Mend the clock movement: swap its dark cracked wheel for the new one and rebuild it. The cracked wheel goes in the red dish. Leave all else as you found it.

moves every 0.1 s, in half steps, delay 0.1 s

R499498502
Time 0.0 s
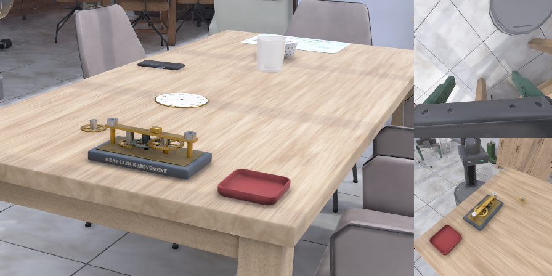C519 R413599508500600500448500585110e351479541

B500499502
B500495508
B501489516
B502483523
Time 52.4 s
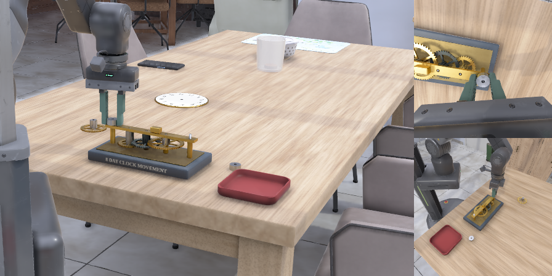C519 R450621627500600499400500504025e422488582

R502500507500386500500
R502500507500388500500
R502500507502388501500
R502500507502388501500
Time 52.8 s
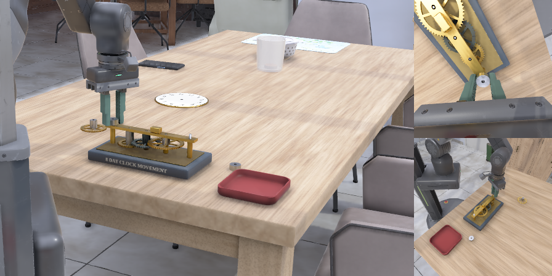C519 R451621627500600499430499429025e422488582

R500500506502388501500
R500500506500386500500
R502500504500386500500
R502500504502388501500
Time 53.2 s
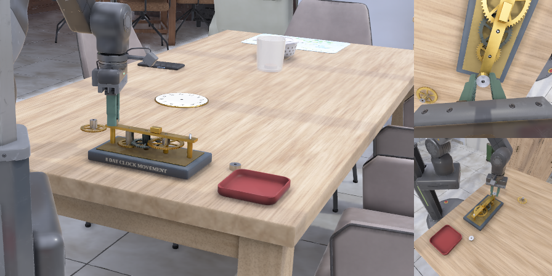C519 R451621628500600499505499400025e422488582

R502500504502388501500
R500500503500388500500
R500502503500396500510
R500502503500436500508
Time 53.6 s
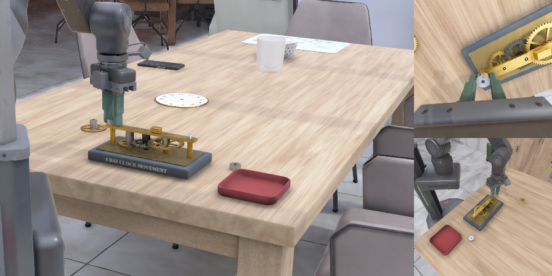C519 R451621628500600500577499437025e422488582

R502502501500476500500
hold
hold
hold
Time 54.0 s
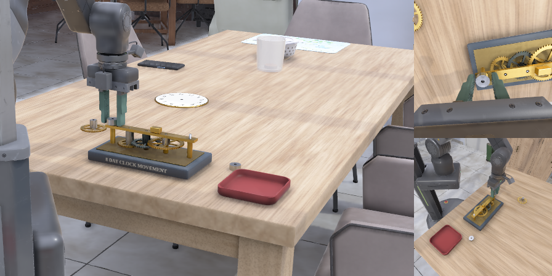C519 R451621628500600500588500453033e422488582

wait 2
R500502503500548500500
R500502503500594500500
R500502503500610500500
R503502503500610500500
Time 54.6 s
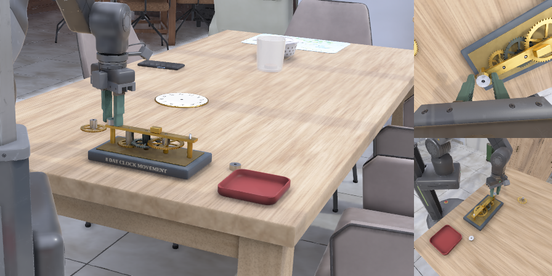C519 R451621628500600500559500420033e422488582

R503502503500610500500
R502502501500610500500
R499502502500610500500
R500500503500612500500
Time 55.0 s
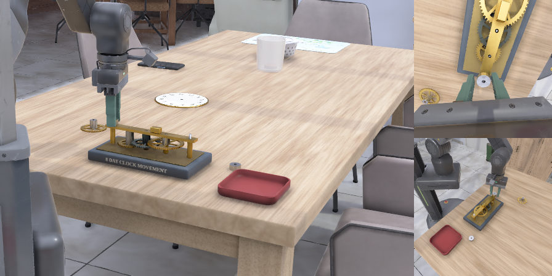C519 R451621628500600500481500402033e422488582

R500500503500612500500
R502502501500610500500
R502502501499610502500
R502502501499612502500
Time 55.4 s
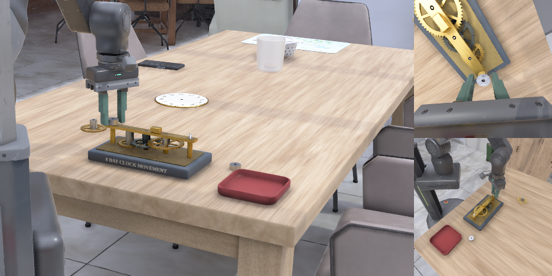C519 R451621628500600500415500448033e422488582

R500502503500612500500
R500502503500610500500
R503502503500610500500
R503502503500610500500
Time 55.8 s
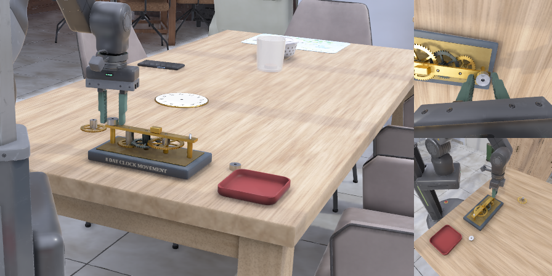C519 R451621628500600500404500528033e422488582

R500502503500610500500
R500502503500612500500
R502502501500612500500
R502502501500610500500
